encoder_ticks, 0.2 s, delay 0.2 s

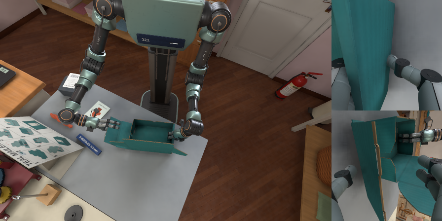R joints 15 24 70 87 -96 -96, 485 -210 101, -1 90 -43, 0 43 90, 92, tips 0 -55 146, 12 54 147, -12 54 147. L joints 12 -5 89 14 -99 -86, 485 127 23, 2 -33 -94, -1 94 -33, 2, tips 0 7 141, 12 -13 145, -12 -13 146. Torso joints 771. Base. Camera 740 50 914, -44 2 -90, -10 99 7
2223,2317,2849,3034,953,960,92,0,-55,146,12,54,147,-12,54,147,2182,1988,3061,2211,920,1070,2,0,7,141,12,-13,145,-12,-13,146,771,0,0,2048

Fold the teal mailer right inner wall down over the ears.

2221,2276,2824,3011,973,938,102,0,-60,146,12,59,147,-12,59,147,2181,1986,3049,2211,929,1068,0,0,-12,130,12,8,136,-12,9,135,771,0,0,2048
